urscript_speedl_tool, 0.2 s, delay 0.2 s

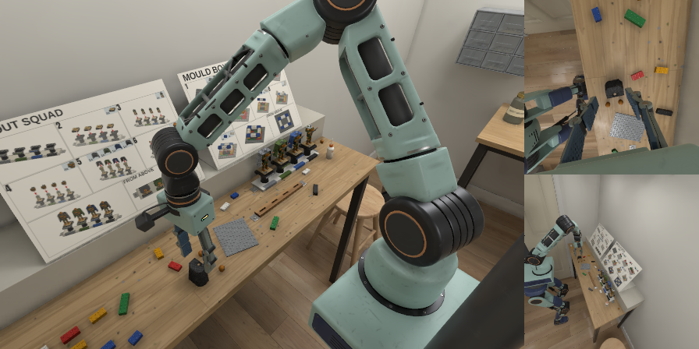R -142 543 399, 1 100 0, -82 1 57, 62. Base. Camera 635, 1 61 79, 100 -1 0

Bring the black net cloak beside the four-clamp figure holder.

speedl(in_tool([-0.001, 0.005, 0.005, 0.00, 0.00, 0.02]), a=5)
rq_move(140)
set_base([0.000, 0.000, 0.00])
